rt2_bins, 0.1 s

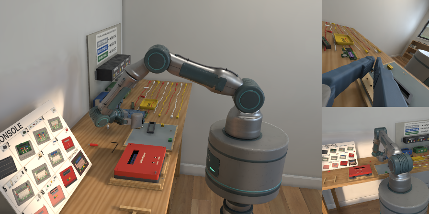R 434 -308 59, -85 -49 -19, -50 87 2, 4. Base. Camera 680 1176 660, -21 -91 -35, -98 21 4

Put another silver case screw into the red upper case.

0 133 142 137 127 128 137 245 128 128 128
